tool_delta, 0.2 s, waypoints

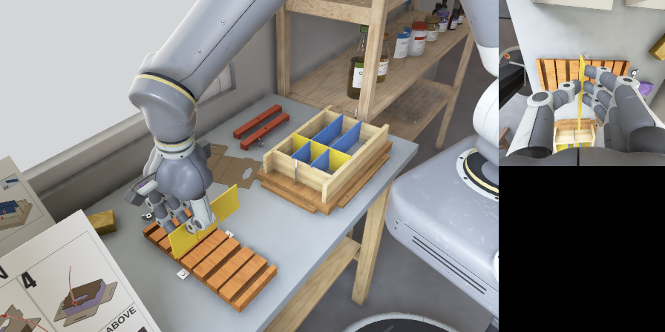R -148 512 487, -7 100 6, -74 -10 66, 0, tips 0 -12 175, 30 10 178, 0 10 178, -30 10 178. Camera 675, -4 62 78, 100 6 0

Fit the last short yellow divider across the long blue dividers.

R499501493t500517492i500492497m500491496r500490496
